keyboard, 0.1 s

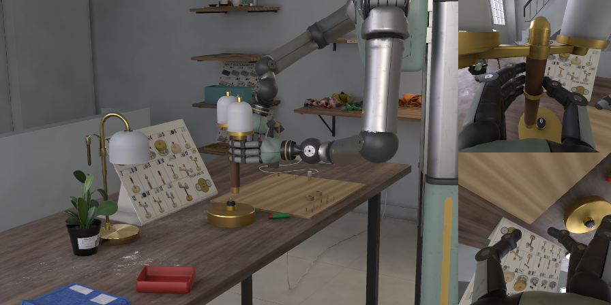R 51 489 2239, -29 95 -6, 20 0 -98, 44, tips 0 -32 145, 23 103 129, 0 30 147, -23 101 130. L 12 415 1993, -95 2 32, 32 1 95, 22, tips 0 19 144, 23 -20 146, 0 -20 146, -23 -23 146. Base. Camera 653, 0 21 98, 100 2 0

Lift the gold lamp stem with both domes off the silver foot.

R> a5 f4 s18 x1 L> d3 r1 s15 x15
